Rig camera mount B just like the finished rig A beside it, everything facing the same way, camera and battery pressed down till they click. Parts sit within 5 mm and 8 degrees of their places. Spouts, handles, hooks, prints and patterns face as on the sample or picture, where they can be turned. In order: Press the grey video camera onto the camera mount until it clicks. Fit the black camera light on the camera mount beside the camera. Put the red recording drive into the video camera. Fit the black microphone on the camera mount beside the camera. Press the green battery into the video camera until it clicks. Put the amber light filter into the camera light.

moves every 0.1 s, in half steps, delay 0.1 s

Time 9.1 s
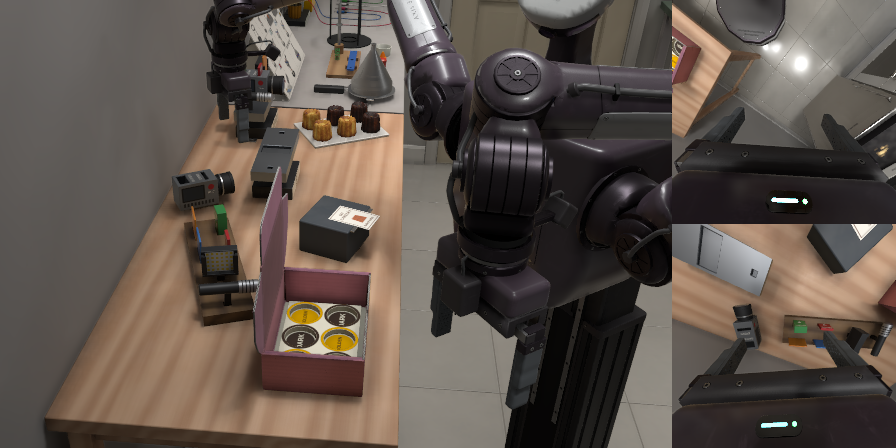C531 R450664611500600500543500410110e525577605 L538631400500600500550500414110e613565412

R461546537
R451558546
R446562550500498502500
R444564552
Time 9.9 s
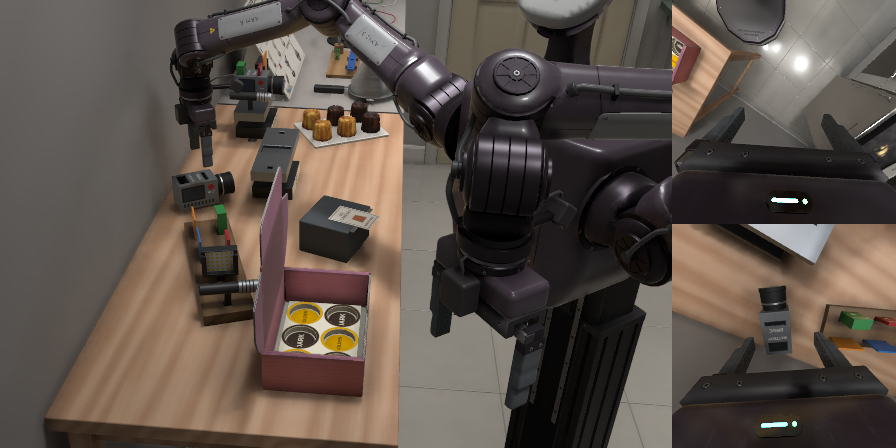C531 R429691630501600499543499410084e499597601 L538631400500600500550500414110e613565412

R494524506
R502512498
R504504498
R504500498
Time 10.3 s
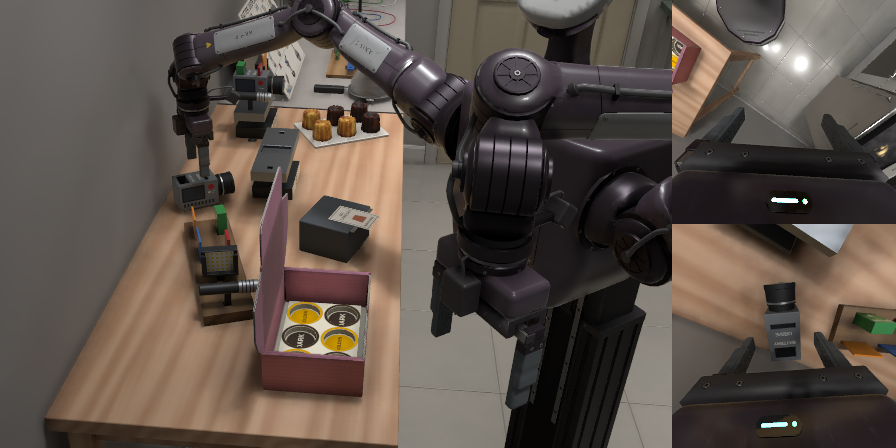C531 R427697632500600499544499410084e496602600 L538631400500600500550500414110e613565412

hold
hold
hold
R504506500
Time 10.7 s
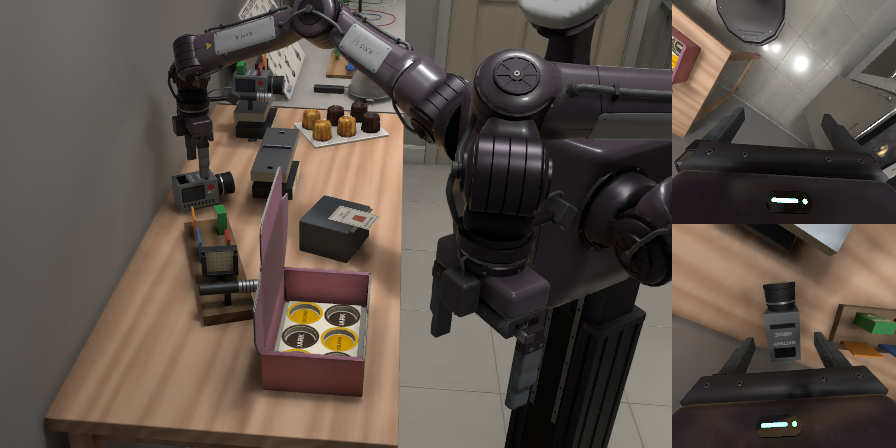C531 R427697631500600499544499410084e496602600 L538631400500600500550500414110e613565412

R502516502
R502532502502500500500
R502544500
R504548500
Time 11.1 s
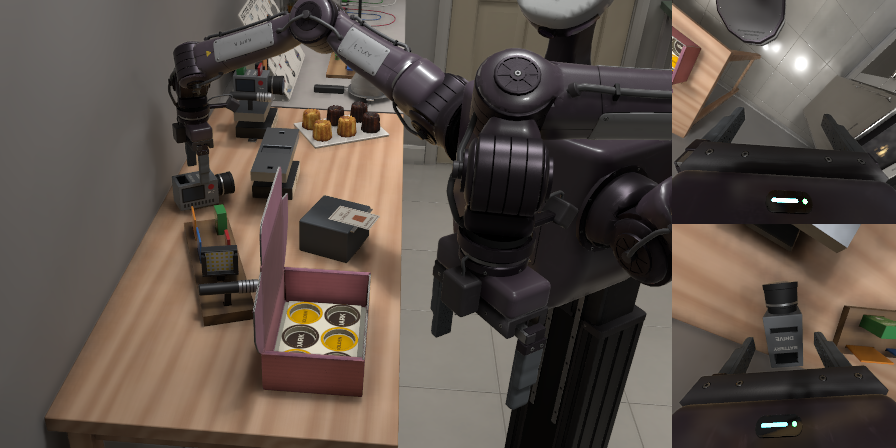C531 R427703632500600500544500410084e495605600 L538631400500600500550500414110e613565412

R502544500
R502534498
R504522498
hold
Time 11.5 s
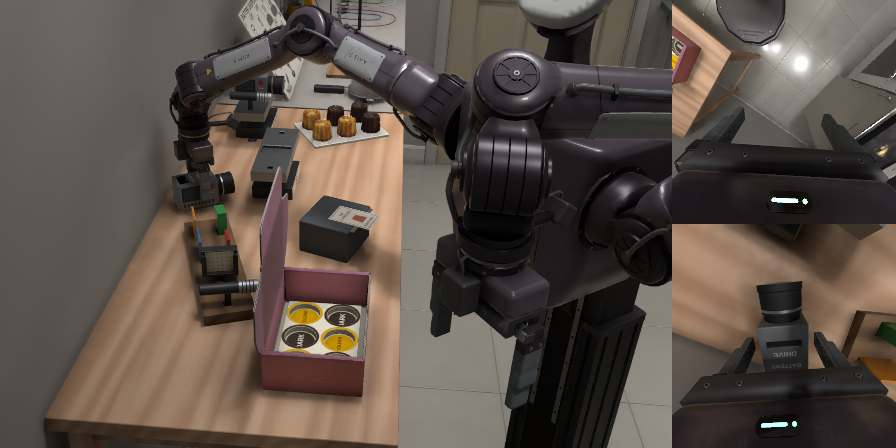C531 R426712632500600500544500410084e493610600 L538631400500600500550500414110e613565412

R504500500
hold
hold
R504496498500500502460
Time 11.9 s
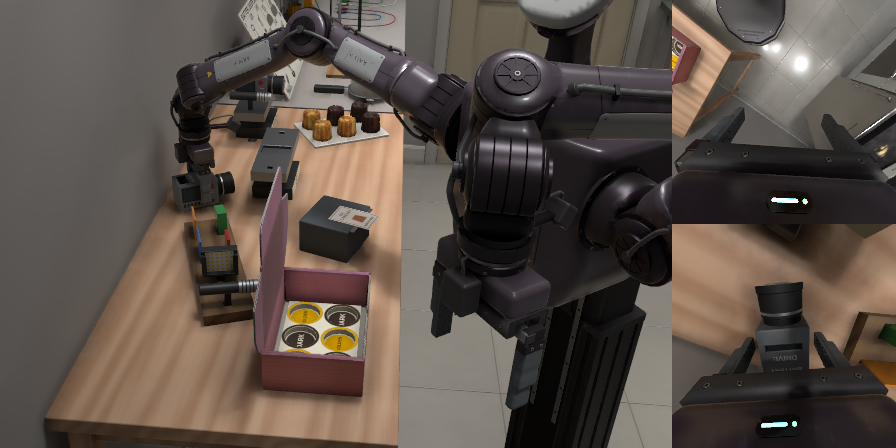C531 R427713632500600500544500410084e493611600 L538631400500600500550500414110e613565412

R504496498500500502460
R504496500500500500460
hold
R502496498500500500460
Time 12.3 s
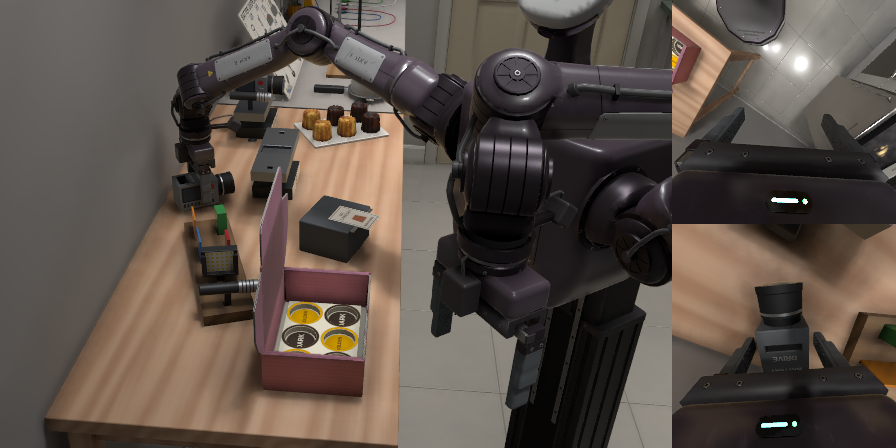C531 R427713632500600500544500410075e493611601 L538631400500600500550500414110e613565412

R504496498500500500474
hold
hold
hold
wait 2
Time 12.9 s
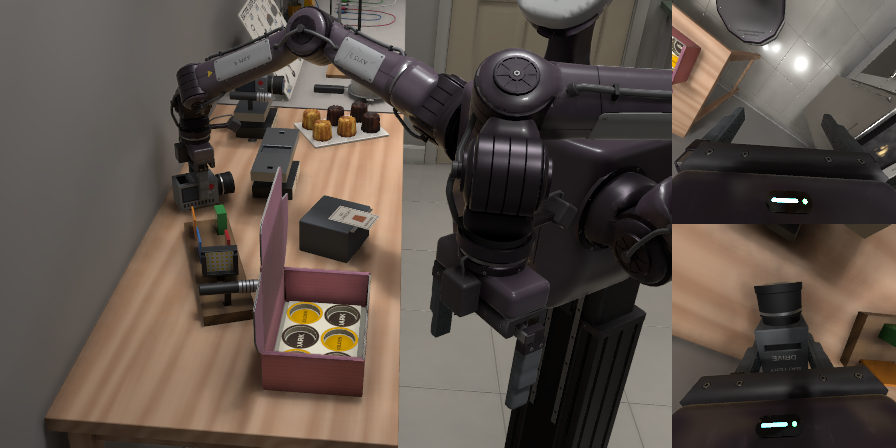C531 R427713632500600500544500410055e493611601 L538631400500600500550500414110e613565412

hold
hold
hold
R502496500
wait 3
R504484498
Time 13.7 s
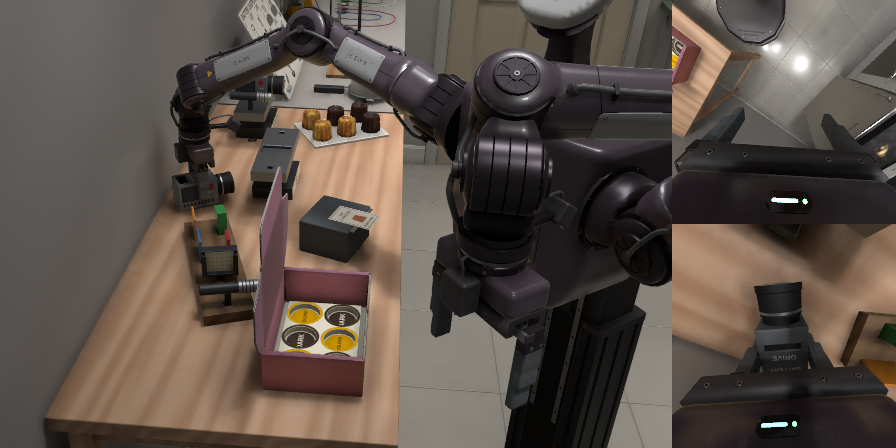C531 R426713632500600500544500410055e493611600 L538631400500600500550500414110e613565412

R506466498
R508440499500506500500
R512418505500514500500
R525406510500520500500
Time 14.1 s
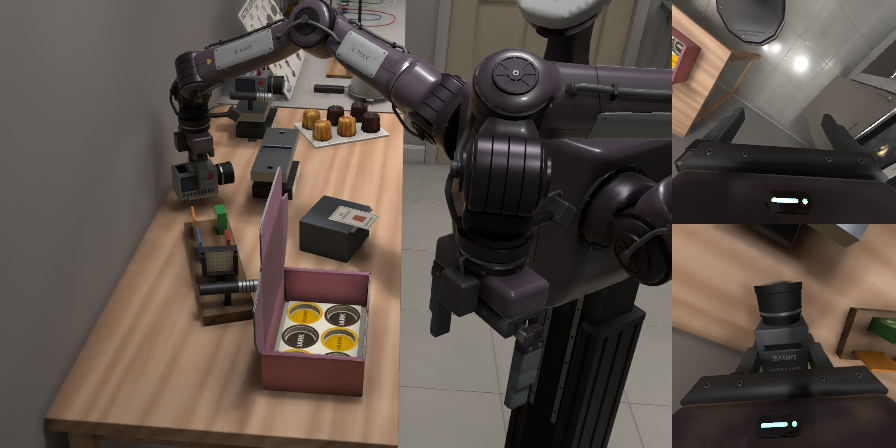C531 R427704632500600500541500409055e495607601 L538631400500600500550500414110e613565412

R540404519500524500500e537452513
R558416530500526500500e548456522
R575434540500528500500e559466532
R584458546500526500500e563476533
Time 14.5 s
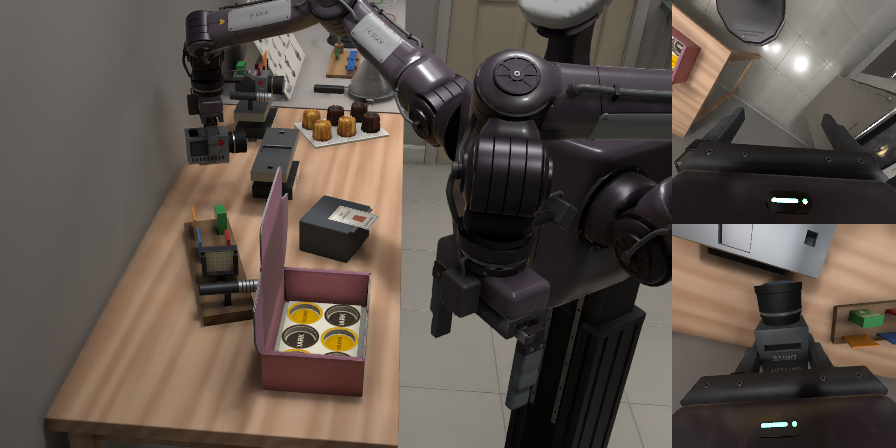C531 R436686637499600500524500403055e504597605 L538631400500600500550500414110e613565412

R588476549500526498500e565484531
R592488549500526498500e564486529
R592492549500526500500e564484523
R586504546500522500500
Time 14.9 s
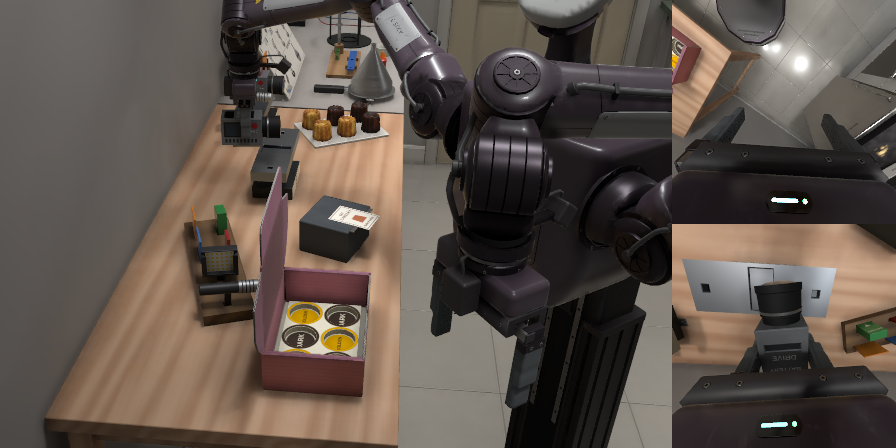C531 R455681649500600500504500400055e519593613 L538631400500600500550500414110e613564412

R575514538500518500500
R546518523500510500500
R517518509
R502512500
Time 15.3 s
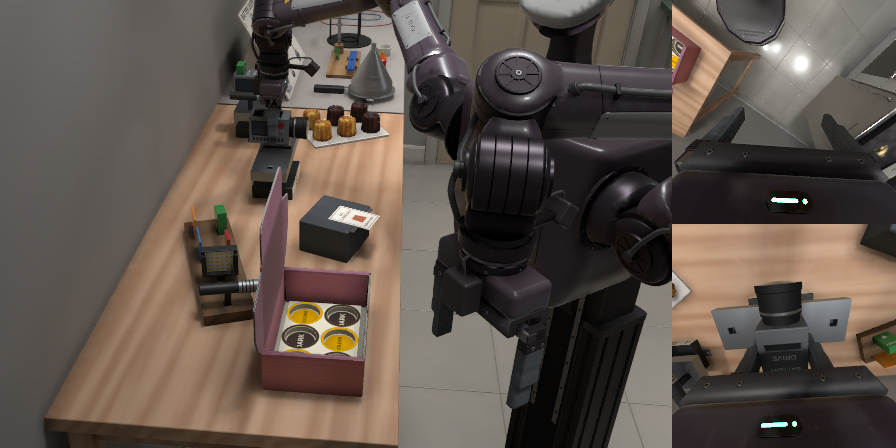C531 R468685656499600500493499400055e530592617 L538631400500600500550500414110e613565412

R502506498
hold
hold
hold
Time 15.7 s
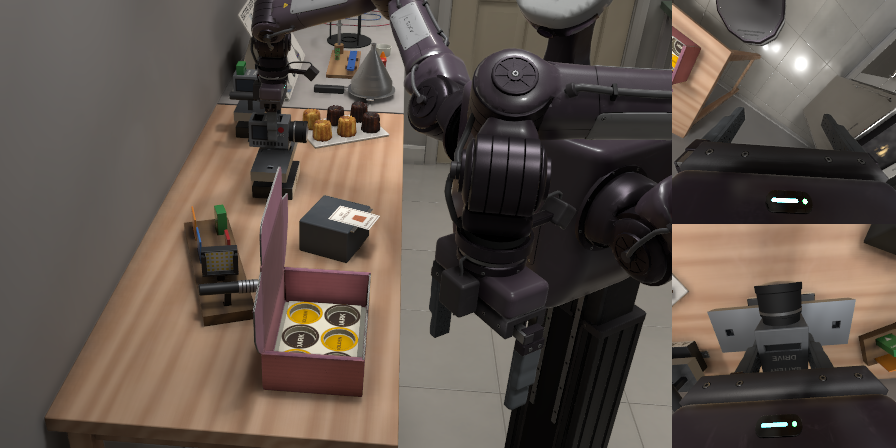C531 R468687656500600500493500400055e530593617 L538631400500600500550500414110e613565412

hold
hold
hold
R502498500
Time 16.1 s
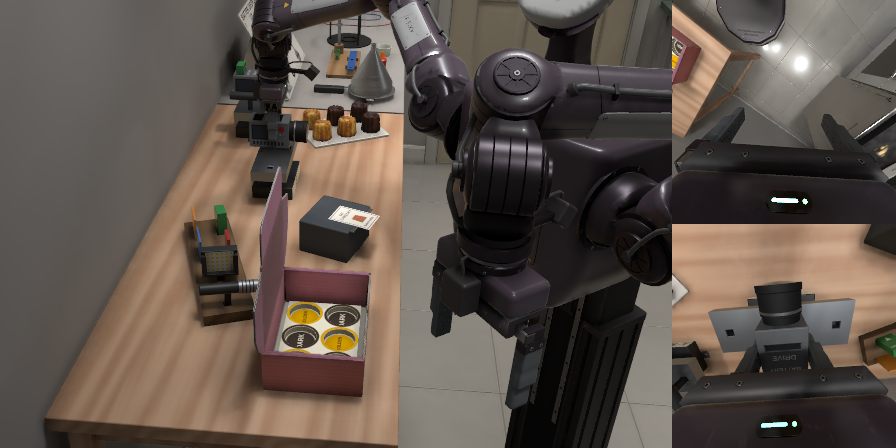C531 R468687656500600500493500400055e530593617 L538631400500600500550500414110e613565412

hold
hold
hold
R504498500500502500500
R504502500
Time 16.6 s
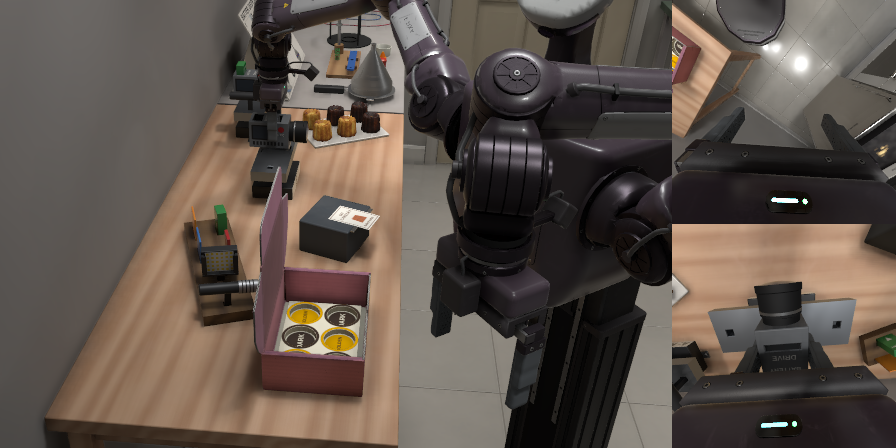C531 R467687656500600500493500400055e530593617 L538631400500600500550500414110e613565412

R502506502
R502508502502500502500
R504508500
R504504498
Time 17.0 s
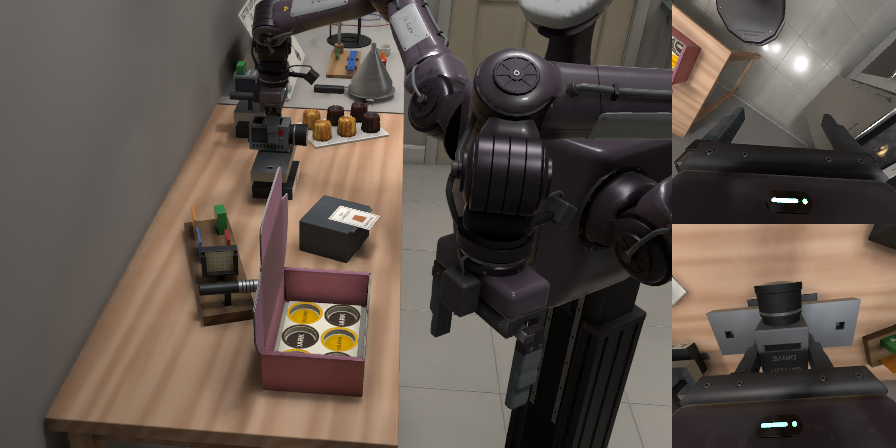C531 R467689657499600500492500400055e530594618 L538631400500600500550500414110e613565412

R504502498
hold
hold
hold
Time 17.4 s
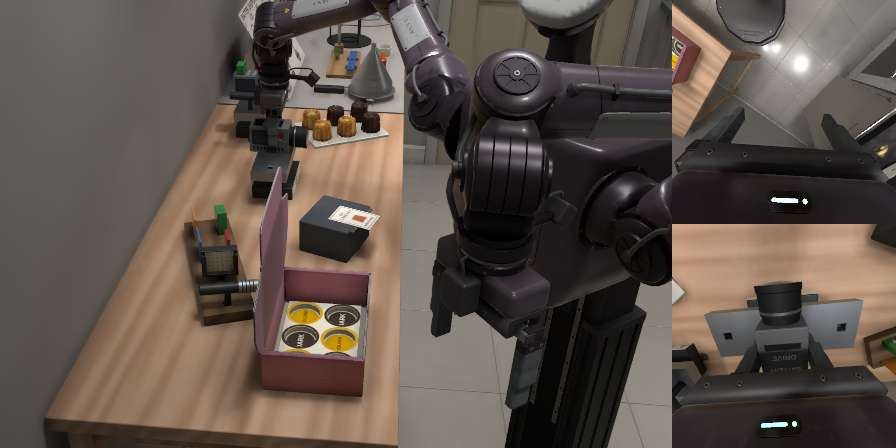C531 R468690657499600500492500400055e530595618 L538631400500600500550500414110e613565412

hold
hold
hold
R504494500
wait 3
R504504500
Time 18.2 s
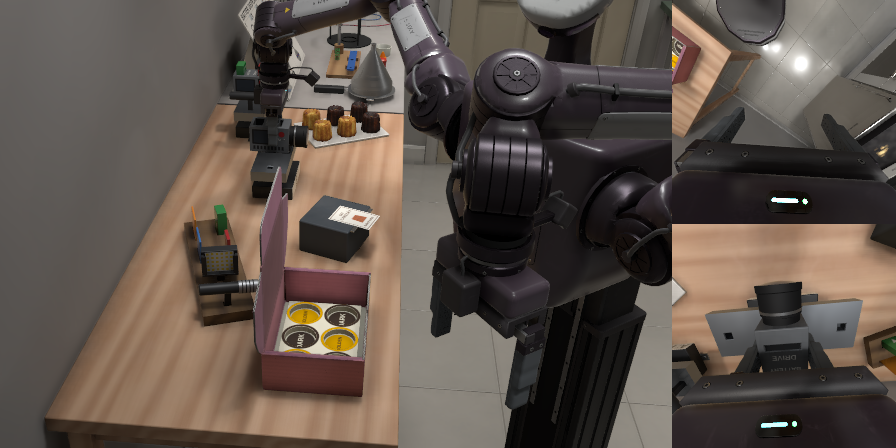C531 R468690657499600500492500400055e530595618 L538631400500600500550500414110e613565412

R504512500
R502516498
R502522498
R502524498
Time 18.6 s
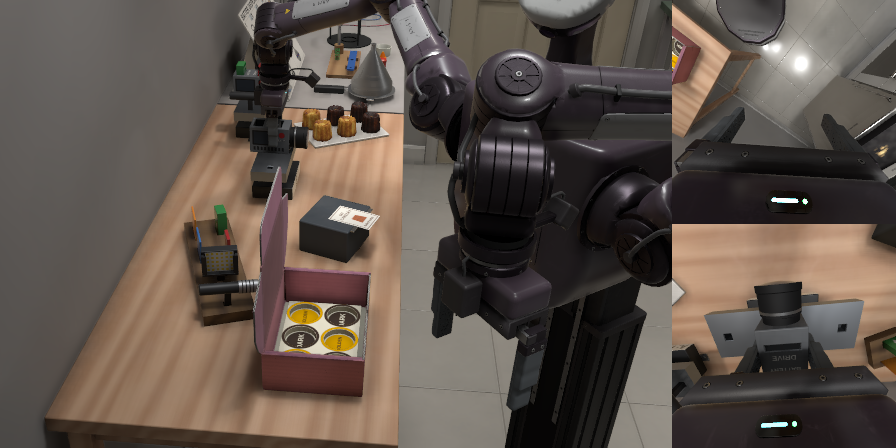C531 R468691657499600501492501400055e530595618 L538631399500600500550500414110e613564412

R502522500
R504514498
R504506498
R504500498
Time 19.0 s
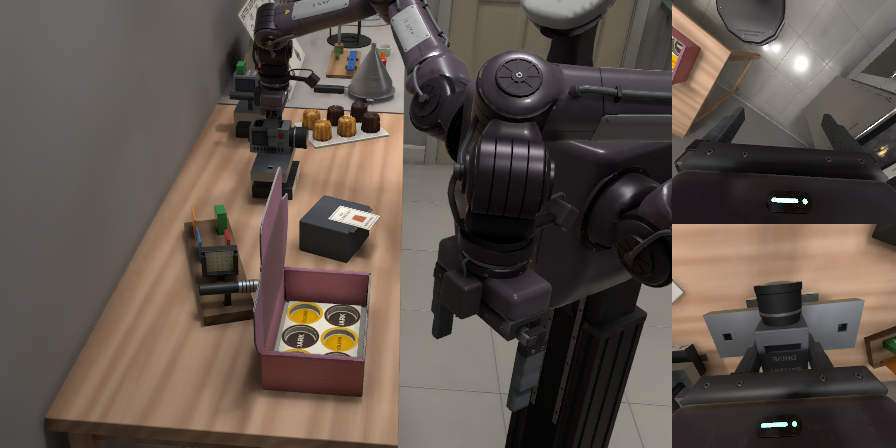C531 R468691657498600500492500400055e529596618 L538631399500600500550500414110e613565412

R504498500
hold
hold
R504498500500500498533
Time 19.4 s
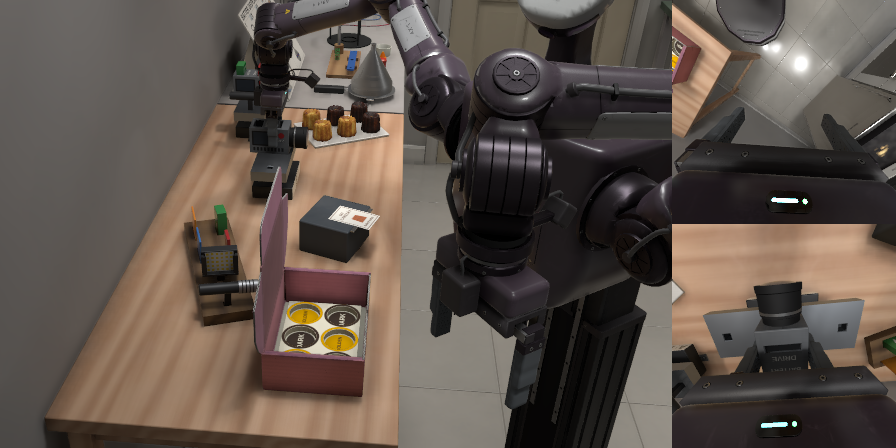C531 R468691657498600500492500400055e530595618 L538631400500600500550500414110e613565412

hold
hold
hold
hold
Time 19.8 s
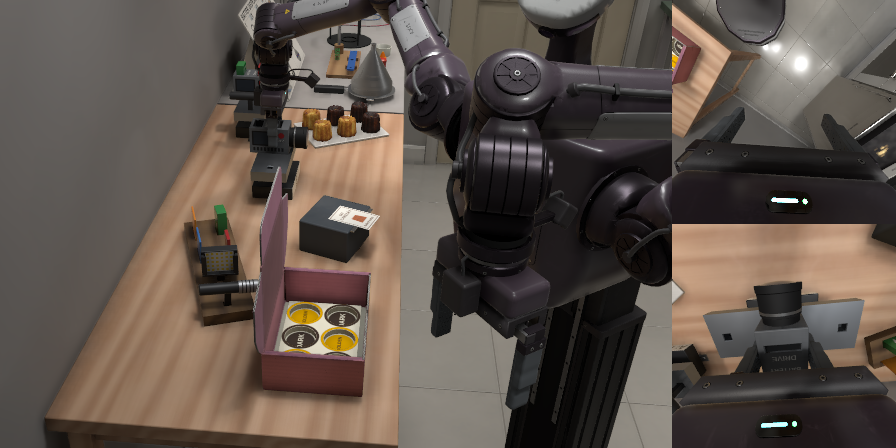C531 R468691657499600500492500400056e530595618 L538631400500600500550500414110e613565412

R504498498
hold
hold
hold
hold
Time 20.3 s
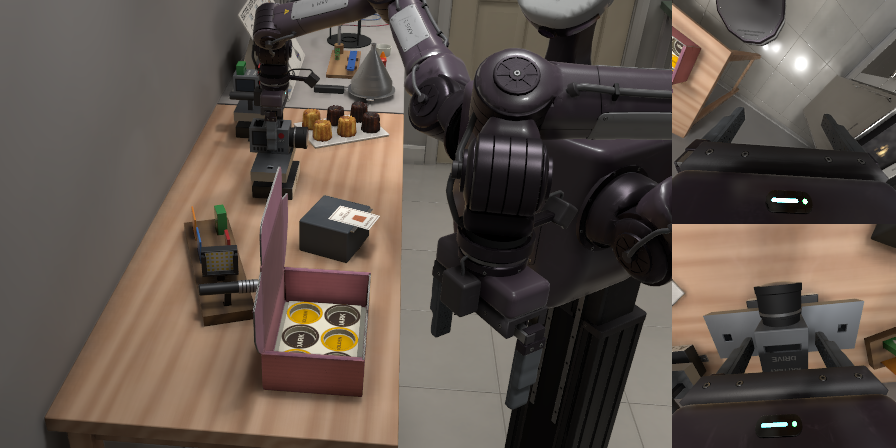C531 R468691657499600500492500400088e529595618 L538631400500600500550500414110e613565412

R502486500
R502468500
R502440498
R501420490500496502500
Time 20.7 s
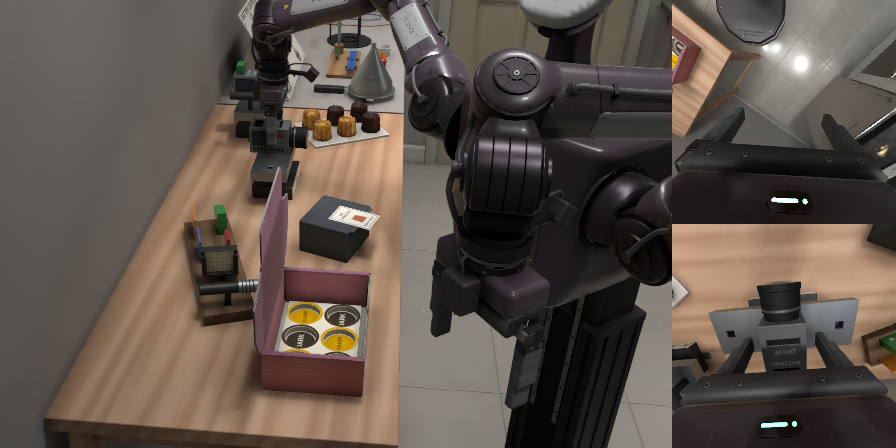C531 R468686657500600500492500400088e530594618 L538631400500600500550500414110e613565412

R497428456500484502500
R490452421500468500500
R484480401500454498500
R482502395500446498500
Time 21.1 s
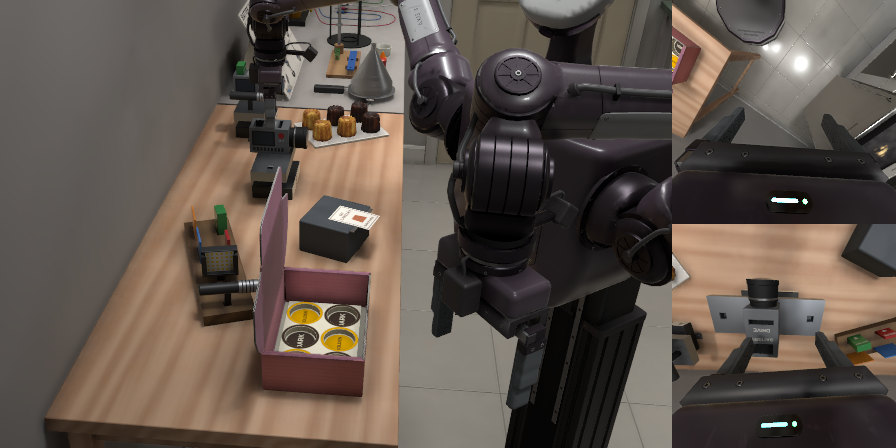C531 R466674647499600500505500400088e533586614 L538631400500600500550500414110e613565412

R480514393500444500500
R482514395500442500500
R484514393500442500500e485490489
R484514393498442500500
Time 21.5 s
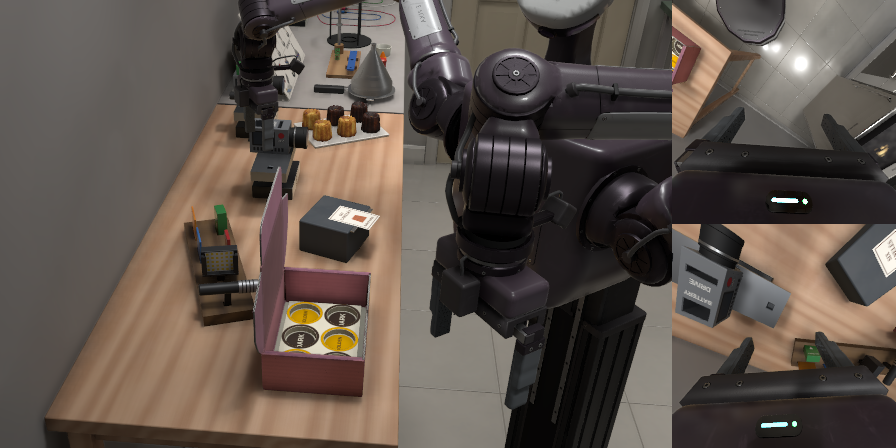C531 R462676624500600501546501411088e534583612 L538631400500600500550500414110e613565412

R484514391498442500500
R482514391500442500500
R482514393500442500500
R482514393498442500500
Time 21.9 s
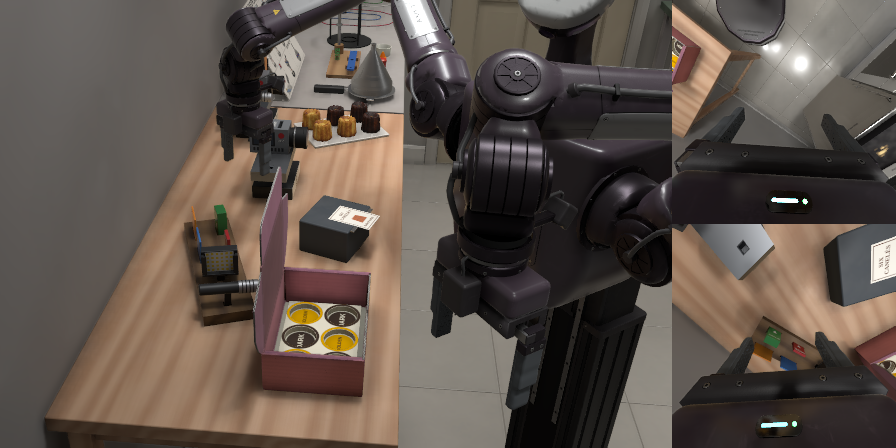C531 R457680597500600501583501445088e528582610 L538631400500600500550500414110e613565412

R482514393498442500500
R484514393500444500500e440504471
R484514393500444500500e437498461
R482514395500444500500e438496453 L504500498
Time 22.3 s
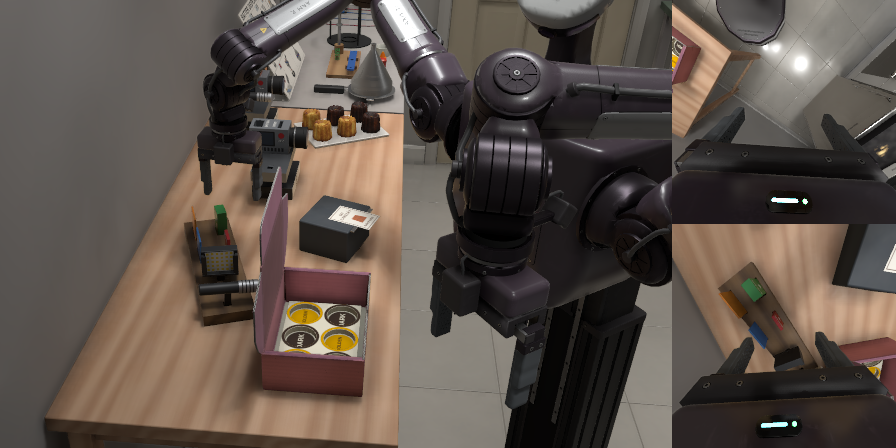C531 R453684574500600501599500486088e516584606 L538631400500600500550500414110e613565412

R485522405498456500500e440500450
R488532421498470500500
R492530452498484500500
R499522484
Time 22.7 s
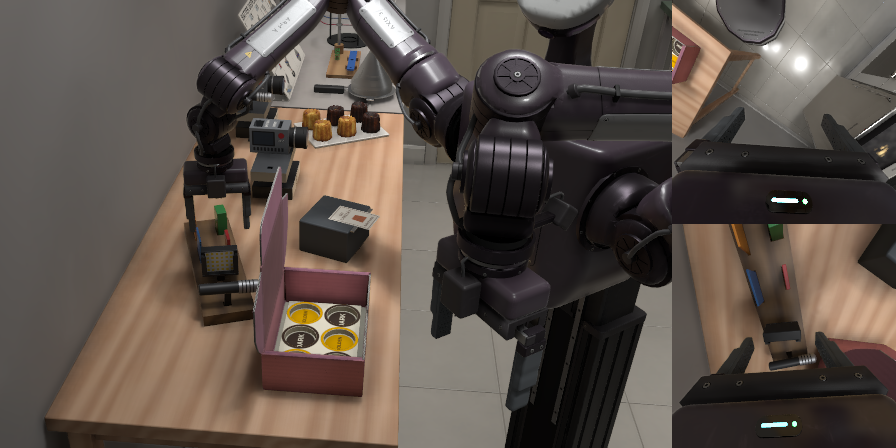C531 R449690554501600501599499516088e504584595 L538631399500600500550500414110e613564412

R502512498
R504506502
R502502500500500502500
R502500500
